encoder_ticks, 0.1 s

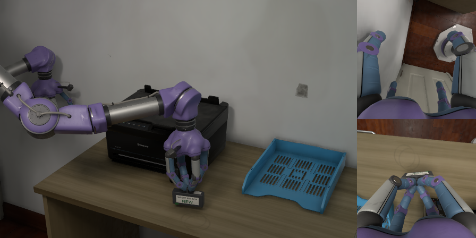R joints 27 41 63 67 -116 -59, 572 -670 82, -1 -12 -99, 18 98 -12, 3, tips 0 -13 177, 14 1 177, 1 10 177, -8 -1 177. L joints 0 0 103 47 -130 137, 470 258 -11, 0 0 -100, 0 -100 0, 195, tips 0 110 179, 110 0 179, 0 -110 179, -110 0 179. Camera -202 -1816 919, 49 77 -41, 84 -54 -1
2361,2510,2766,2814,728,1377,3,0,-13,177,14,1,177,1,10,177,-8,-1,177,2053,2048,3222,2585,565,3609,195,0,110,179,110,0,179,0,-110,179,-110,0,179

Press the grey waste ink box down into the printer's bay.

2358,2504,2761,2811,715,1462,0,0,7,163,-14,-2,158,-1,-21,153,23,0,153,2053,2048,3222,2584,565,3608,195,0,110,179,110,0,179,0,-110,179,-110,0,179
